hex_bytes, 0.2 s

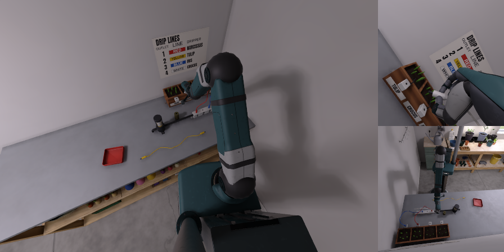R -17 650 696, 8 90 43, -48 -35 80, 2, tips 18 34 106, 18 57 108, 6 45 63. Base. Camera 1742, 0 85 52, 100 0 0

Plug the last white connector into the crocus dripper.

7188D68B17CE66E635FFF800800800800800800800800800800800800
